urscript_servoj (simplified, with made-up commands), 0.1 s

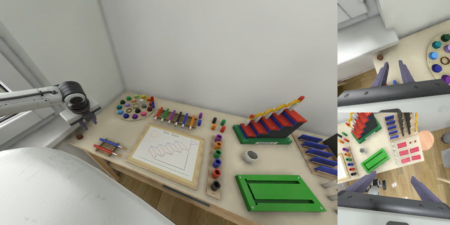R joints 14 109 20 113 -64 105 -137, 329 -419 1107, 17 -4 -98, -26 -97 0, 128. L joints 85 106 -98 123 59 -84 105, 283 582 832, 5 41 -91, 99 -11 1, 37. Torso joints 303. Base. Head 29 43. Camera 143 40 1277, 64 35 -68, 48 -88 0
right: servoj([0.2466, 1.9044, 0.3548, 1.9662, -1.1214, 1.8380, -2.3867])
right: rq_move(0)
left: servoj([1.4873, 1.8496, -1.7191, 2.1474, 1.0370, -1.4597, 1.8400])
left: rq_move(181)
set_torso([0.303])
set_base([0.000, 0.000, 0.0000])
set_head([0.4991, 0.7535])

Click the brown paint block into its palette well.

right: servoj([0.2454, 1.9052, 0.3548, 1.9662, -1.1214, 1.8365, -2.3867])
left: servoj([1.4547, 1.9209, -1.7340, 2.1726, 1.0184, -1.4711, 1.9355])
set_base([0.000, 0.000, -0.0006])
set_head([0.4972, 0.7535])
